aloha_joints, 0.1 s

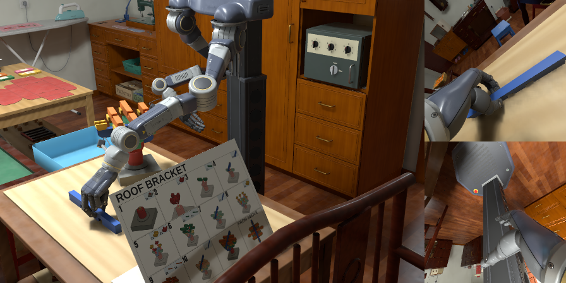R joints -3 -34 9 112 39 -114 77, 85 -81 832, -42 90 -13, -31 -27 -91, 96, tips 15 -12 123, 21 106 124, 4 106 125, -13 107 122, -28 104 102. L joints 38 66 -79 25 68 -36 3, 684 454 838, 0 0 -100, -97 -25 0, 15, tips 15 -31 124, 23 -61 125, 6 -60 125, -10 -40 64, -21 -39 58. Torso joints 629. Base. Camera 942 1744 1606, -42 -82 -40, -89 46 -3
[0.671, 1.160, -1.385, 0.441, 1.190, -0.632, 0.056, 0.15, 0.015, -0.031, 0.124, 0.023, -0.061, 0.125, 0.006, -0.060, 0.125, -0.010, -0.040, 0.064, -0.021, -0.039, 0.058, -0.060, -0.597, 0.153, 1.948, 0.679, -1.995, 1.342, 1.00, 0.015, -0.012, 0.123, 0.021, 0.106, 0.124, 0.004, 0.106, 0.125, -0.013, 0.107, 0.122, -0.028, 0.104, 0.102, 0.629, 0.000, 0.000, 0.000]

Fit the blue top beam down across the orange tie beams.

[0.694, 1.173, -1.392, 0.485, 1.172, -0.655, 0.085, 0.00, 0.017, -0.055, 0.115, 0.022, -0.050, 0.121, 0.006, -0.049, 0.120, -0.010, -0.040, 0.061, -0.020, -0.039, 0.056, -0.060, -0.597, 0.153, 1.948, 0.679, -1.994, 1.341, 1.00, 0.015, -0.012, 0.123, 0.021, 0.106, 0.124, 0.004, 0.106, 0.125, -0.013, 0.107, 0.122, -0.028, 0.104, 0.102, 0.630, 0.000, 0.000, 0.000]
